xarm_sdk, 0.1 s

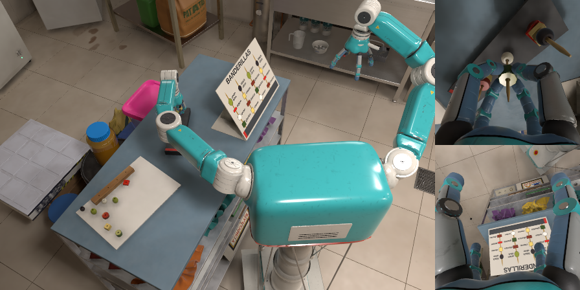R 440 -204 435, 0 0 -100, 0 100 0, 126, tips 0 -73 123, 72 0 123, 0 72 123, -72 0 123. L 569 502 103, 1 -1 -100, 99 -13 1, 19, tips 0 17 123, 16 0 123, 0 -16 124, -16 0 123. Base. Camera -608 288 1313, 62 2 -78, -3 -100 -5
right.set_servo_cartesian([439.5, -204.4, 435.3, 179.9, -0.1, 180.0])
right.set_gripper_position(850)
right.move_thumb(0.0, -72.6, 123.2)
right.move_index(72.4, 0.0, 123.3)
right.move_middle(0.0, 72.4, 123.3)
right.move_ring(-72.4, 0.0, 123.3)
left.set_servo_cartesian([568.9, 501.8, 103.5, 179.5, 0.3, 82.5])
left.set_gripper_position(127)
left.move_thumb(0.0, 16.8, 123.0)
left.move_index(16.3, 0.0, 123.2)
left.move_middle(0.0, -15.5, 123.5)
left.move_ring(-16.2, 0.0, 123.0)
base.move(0.0, 0.0, 0.0)

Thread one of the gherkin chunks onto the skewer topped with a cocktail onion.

right.set_servo_cartesian([439.4, -204.4, 435.3, 179.9, -0.1, 180.0])
left.set_servo_cartesian([567.9, 501.4, 79.4, 179.4, 0.3, 82.4])
left.set_gripper_position(122)
left.move_thumb(0.0, 17.8, 123.0)
left.move_index(17.3, 0.0, 123.2)
left.move_middle(0.0, -16.6, 123.5)
left.move_ring(-17.2, 0.0, 123.0)
base.move(0.0, 0.1, 0.0)
